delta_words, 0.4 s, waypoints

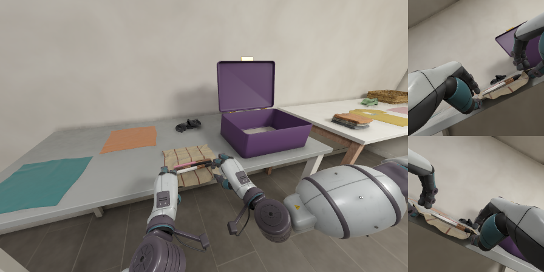R 50 390 446, -38 56 73, -17 -82 54, 16, tips 22 40 152, 30 76 154, 6 78 154. L -113 394 388, -11 57 81, 17 82 -55, 15, tips 22 -40 153, 30 -74 155, 6 -77 154. Base. Head -16 28. Camera 1215, 0 47 88, 100 0 0

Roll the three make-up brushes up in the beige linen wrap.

R right 1 down 5 near 3 tipaway 0 close 4t500503500i500498500m500499500 L right 1 down 4 near 3 close 13t500493500i500508500m500507500
